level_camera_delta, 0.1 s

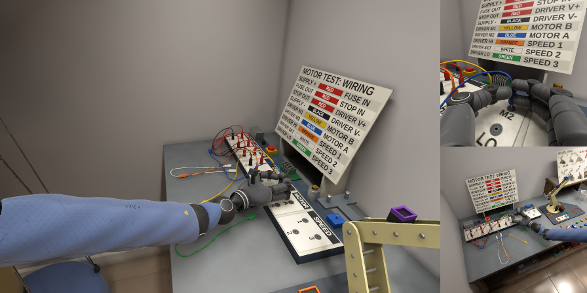R 208 462 640, 77 4 63, 63 -4 -77, 0, tips 0 -14 159, 15 5 161, -15 11 162. Base. Camera 538, 0 47 88, 100 0 0

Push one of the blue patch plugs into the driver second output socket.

R499505500500500500500t500513492i500489493m500487493
